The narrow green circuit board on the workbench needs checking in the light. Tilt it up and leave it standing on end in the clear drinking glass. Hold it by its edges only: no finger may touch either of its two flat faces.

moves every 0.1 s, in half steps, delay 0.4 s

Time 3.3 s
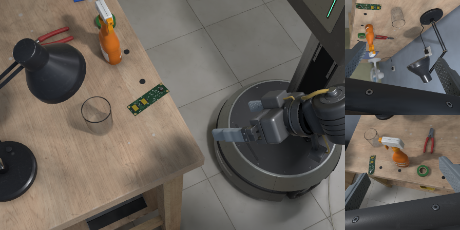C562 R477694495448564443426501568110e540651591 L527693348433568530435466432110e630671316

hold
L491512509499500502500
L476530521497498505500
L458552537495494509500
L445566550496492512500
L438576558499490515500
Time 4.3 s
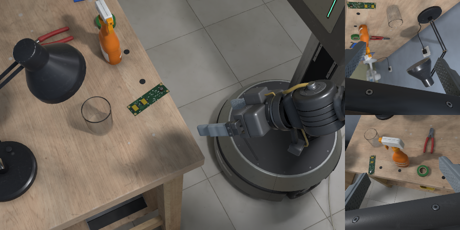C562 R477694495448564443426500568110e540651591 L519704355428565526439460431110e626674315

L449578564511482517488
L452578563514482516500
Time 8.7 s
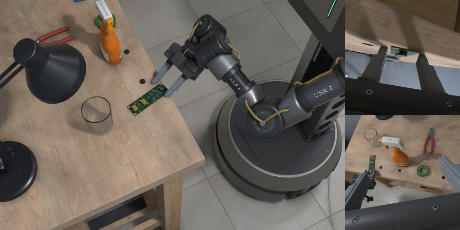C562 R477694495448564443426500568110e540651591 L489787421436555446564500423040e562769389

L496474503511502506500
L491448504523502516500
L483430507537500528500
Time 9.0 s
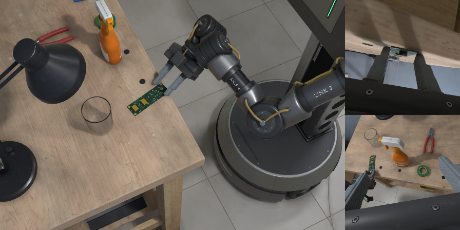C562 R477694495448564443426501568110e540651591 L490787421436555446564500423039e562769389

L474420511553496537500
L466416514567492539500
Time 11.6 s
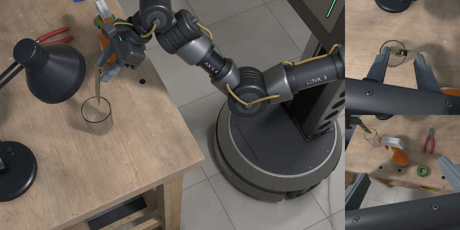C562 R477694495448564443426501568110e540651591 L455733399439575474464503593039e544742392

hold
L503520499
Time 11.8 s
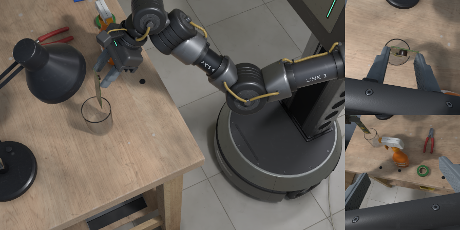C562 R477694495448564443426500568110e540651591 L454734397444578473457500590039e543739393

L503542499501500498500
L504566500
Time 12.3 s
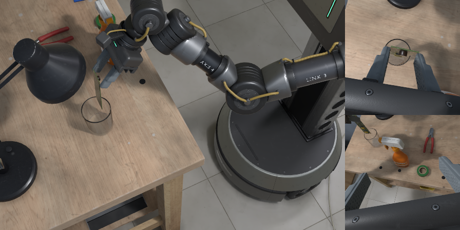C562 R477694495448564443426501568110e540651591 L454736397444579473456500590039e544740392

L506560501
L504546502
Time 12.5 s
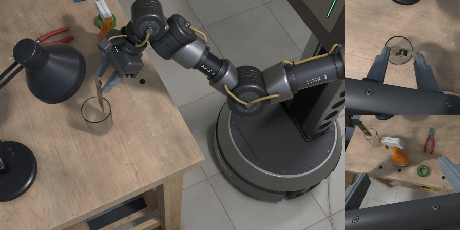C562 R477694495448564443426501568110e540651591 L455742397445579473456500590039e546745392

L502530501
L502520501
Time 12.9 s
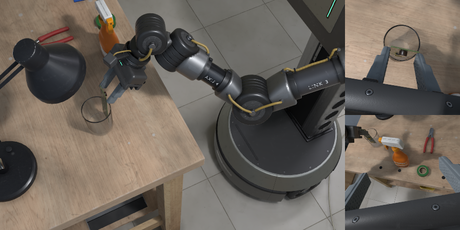C562 R477694495448564443426501568110e540651591 L456755397445579473456500590039e550752392

hold
L500502500501500498523
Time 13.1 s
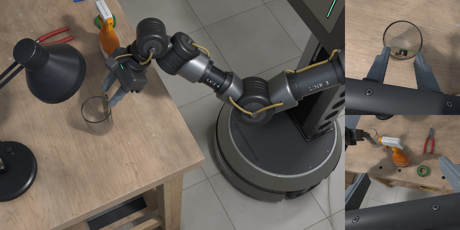C562 R477694495448564443426501568110e540651591 L456758397445579473456500590039e550753392

hold
hold
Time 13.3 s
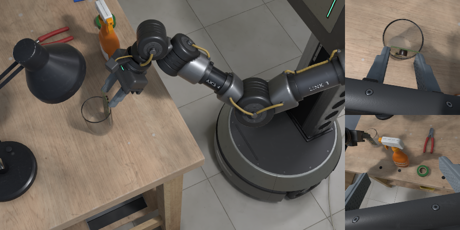C562 R477694495448564443426501568110e540651591 L456759397445579473456500590039e550754392

hold
L503496499500500500518
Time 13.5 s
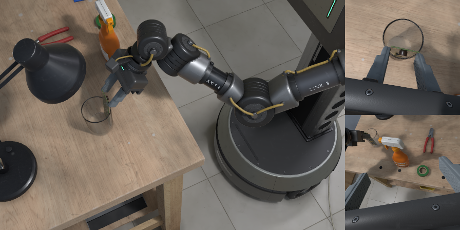C562 R477694495448564443426501568110e540651591 L456759397445579473456500590039e550754392

L511484506
L522468514500500500522
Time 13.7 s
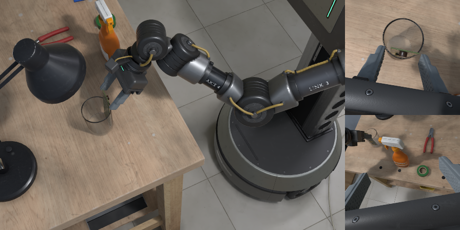C562 R477694495448564443426501568110e540651591 L456759397445579474456500590062e550753392

L535452532
L544446545500500500516
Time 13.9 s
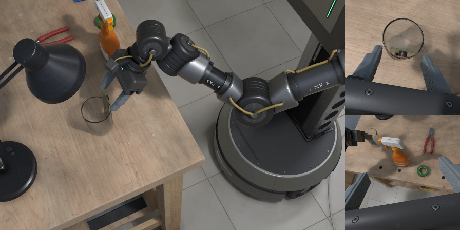C562 R477694495448564443426501568110e540651591 L456759397445579474456500590076e550753392

L542448562
L539454572
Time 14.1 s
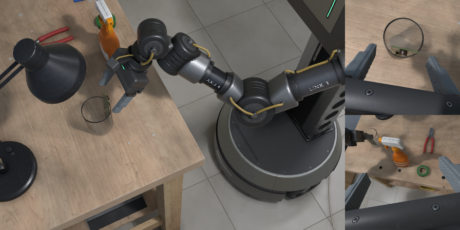C562 R477694495448564443426501568110e540651591 L457757398445579474456500590087e550753392

L531468570
L522480558
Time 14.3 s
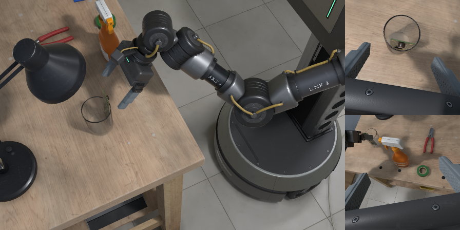C562 R477694495448564443426501568110e540651591 L462751402445579474456500590110e550752391

L513490536
hold
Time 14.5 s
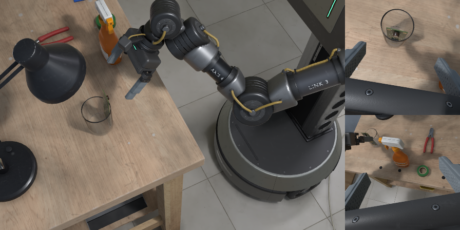C562 R477694495448564443426501568110e540651591 L466747409445579474456500590110e548750392

hold
hold
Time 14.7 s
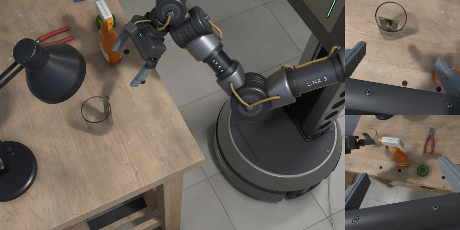C562 R477694495448564443426501568110e540651591 L468744415445579473456500590110e547749394

L500500500
hold
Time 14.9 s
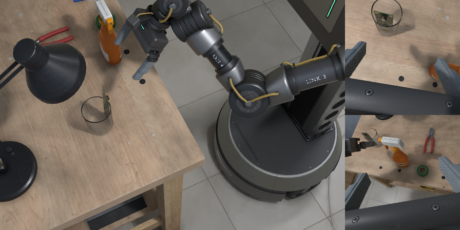C562 R477694495448564443426501568110e540651591 L469744417445579473456500590110e547748395

hold
hold
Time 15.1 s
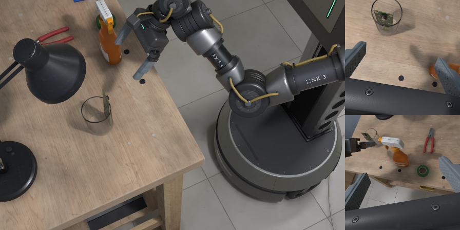C562 R477694495448564443426501568110e540651591 L469744417445579474456500590110e547748395

hold
hold
hold
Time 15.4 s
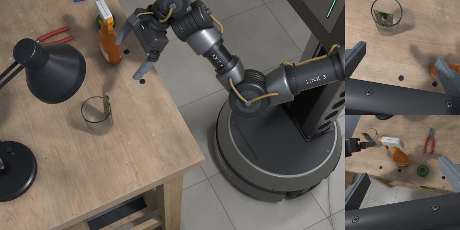C562 R477694495448564443426501568110e540651591 L469744417445579474456500590110e547748395

hold
hold
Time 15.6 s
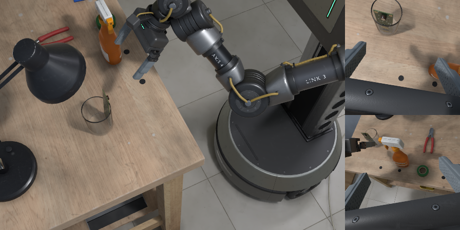C562 R477694495448564443426501568110e540651591 L469744417445579474456500590110e547748395

hold
hold
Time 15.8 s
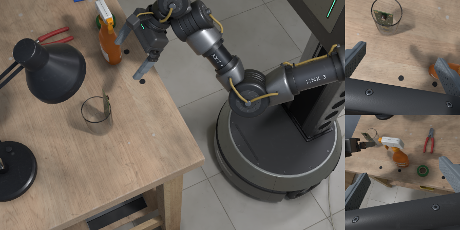C562 R477694495448564443426501568110e540651591 L469744417445579474456500590110e547748395

hold
hold
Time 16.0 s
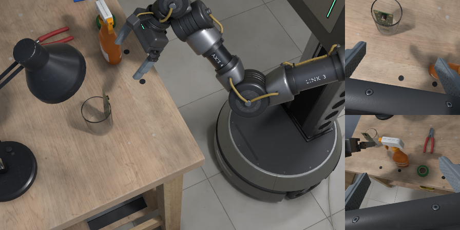C562 R477694495448564443426501568110e540651591 L469744417445579474456500590110e547748395

done
